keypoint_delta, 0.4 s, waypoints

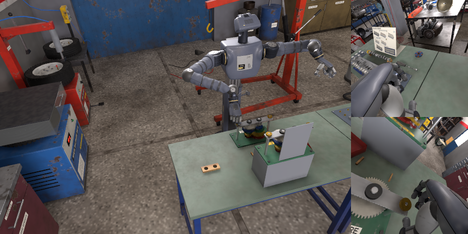R 321 1065 1312, -1 100 0, 7 0 -100, 28, tips 16 16 107, 16 76 107, 7 44 74, -10 40 66, -22 38 59. L 924 874 1485, -15 94 -31, -90 -1 44, 30, tips 16 -16 107, 16 -78 108, 6 -43 74, -10 -40 66, -22 -39 59. Base. Camera 1230, -5 60 80, 100 9 0

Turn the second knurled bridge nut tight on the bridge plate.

R504499492497501495507501506t500502500i500497500m500500500r500500500l500501500 L500500500496500502504500498t500500500i500499500m500500500r500500500l500500500 B500500500
